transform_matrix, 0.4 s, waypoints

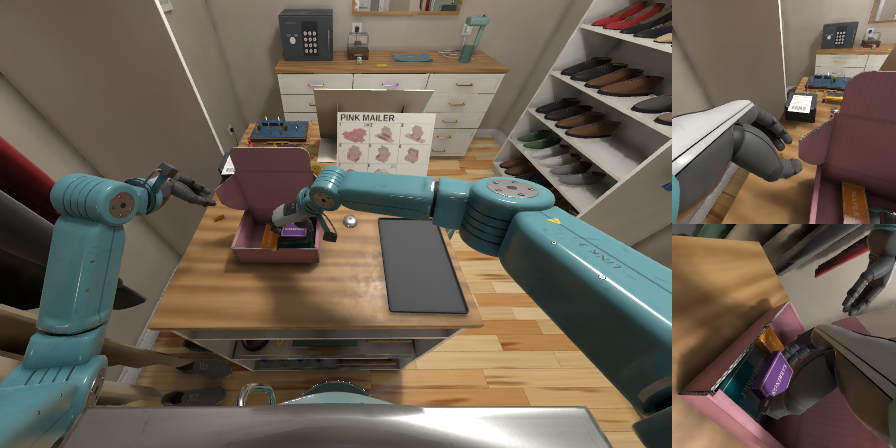R 511 115 73, 31 0 -95, 1 100 0, 64, tips 15 6 125, 21 85 125, 4 85 125. L 528 314 177, 38 -46 -81, -78 -62 -1, 26, tips 16 -27 125, 21 -68 126, 4 -67 125. Base. Head 0 50. Camera 127 0 553, 64 0 -77, 0 -100 0
right matrix: -0.949 0.013 0.314 0.511 0.013 1.000 -0.002 0.115 -0.314 0.003 -0.949 0.073; gripper: 0.064; thumb: 0.015 0.006 0.125; index: 0.021 0.085 0.125; middle: 0.004 0.085 0.125
left matrix: 0.496 -0.783 0.375 0.528 -0.636 -0.622 -0.457 0.314 0.591 -0.013 -0.806 0.177; gripper: 0.026; thumb: 0.016 -0.027 0.125; index: 0.021 -0.068 0.126; middle: 0.004 -0.067 0.125
base: 0.000 0.000 0.000
head: -0.001 0.872

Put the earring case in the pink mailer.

right matrix: -0.947 0.013 0.320 0.514 0.014 1.000 0.001 0.115 -0.320 0.005 -0.947 0.036; gripper: 0.050; thumb: 0.015 0.014 0.125; index: 0.021 0.080 0.125; middle: 0.004 0.082 0.125
left matrix: 0.495 -0.783 0.376 0.528 -0.636 -0.621 -0.457 0.313 0.592 -0.012 -0.806 0.178; middle: 0.004 -0.068 0.125
head: -0.003 0.872
